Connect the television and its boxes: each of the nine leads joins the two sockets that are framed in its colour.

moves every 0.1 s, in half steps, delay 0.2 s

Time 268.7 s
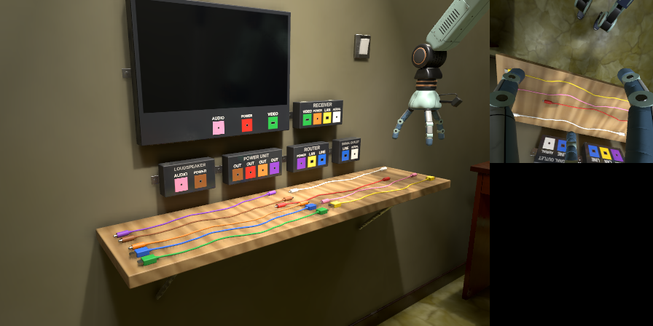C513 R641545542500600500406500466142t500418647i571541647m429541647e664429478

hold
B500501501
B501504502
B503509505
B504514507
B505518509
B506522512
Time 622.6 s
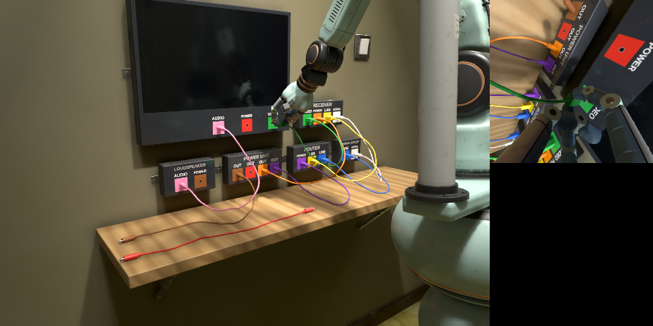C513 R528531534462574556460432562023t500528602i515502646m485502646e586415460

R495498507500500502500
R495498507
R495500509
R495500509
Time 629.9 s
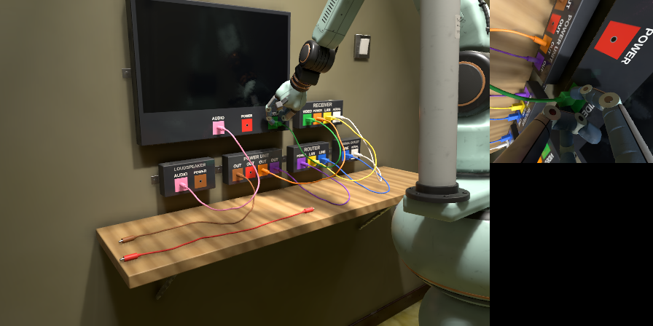C513 R524529540462573557461432562023t500528602i515497644m485497644e584417463

hold
hold
hold
Ri510506499m490506499
Ri510506498m490506498
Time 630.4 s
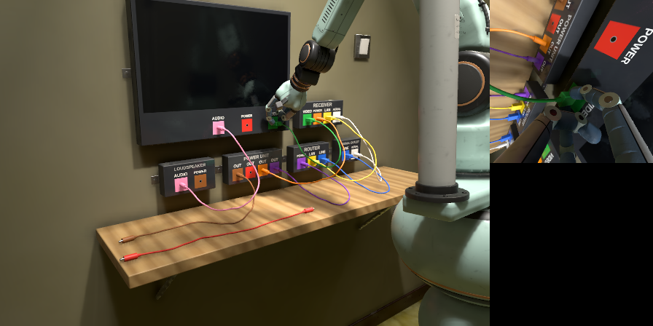C513 R524529540462573557461432562023t500528602i515497644m485497644e584417462

Ri510506498m490506498
Ri511509500m490508500
Ri503508503m498508503
Ri498507504m502507504
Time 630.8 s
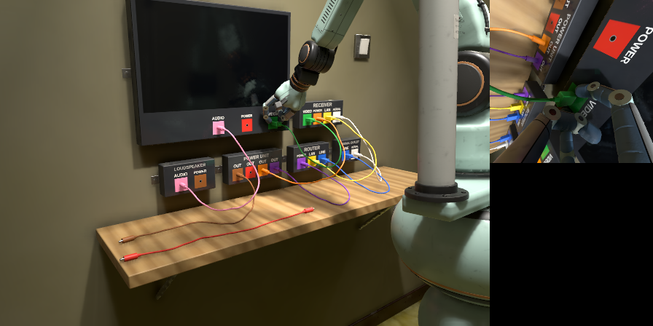C513 R524529540462573557461432562035t500528602i524503642m476503642e584417463

R500500500i492506504m505504503
Ri486508503m508505503
Ri485510502m509506503
Ri489513502m509508502
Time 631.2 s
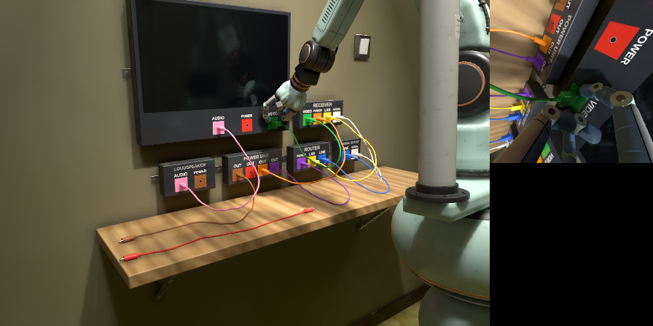C513 R524529539462573557461432562036t500528602i523508645m476509646e584417462

Ri498514503m506509502
Ri508515502m501510501
Ri512511500m495509499
Ri512512500m494510500
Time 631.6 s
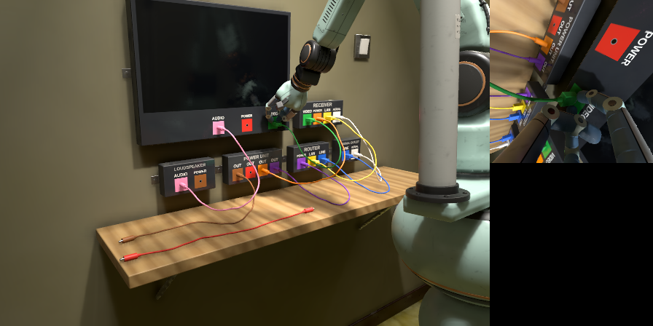C513 R525530539462573557461432562027t500528602i513511647m483511648e584417462

Ri513513501m490511501
Ri517517503m488512503
Ri518517505m486512505
Ri512515505m490509505
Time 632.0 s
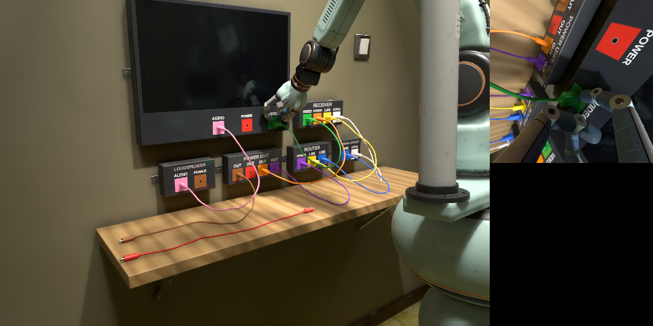C513 R525530539462573556461432562033t500528602i518513644m481513645e584417462

Ri506512505m495505505
hold
hold
hold
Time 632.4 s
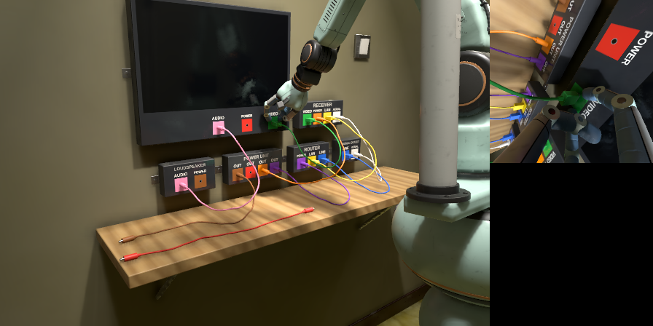C513 R525529538462573557461432562037t500528602i522514646m478513648e584417462

hold
R504506498
R514510482500498498500
R519512472500498496500i496497500m505497497
R523510468498498496500i493489498m505495497
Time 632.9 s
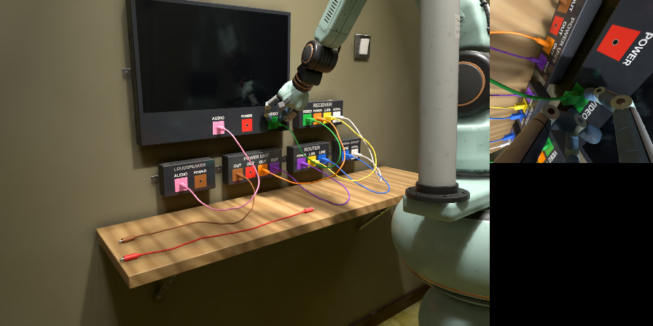C513 R526530537462573557461432562042t500528602i522520648m476517650e585416461

R516504476i495489498m504495497
Ri500495499m500498499
R500502500500500498500m499499499
hold
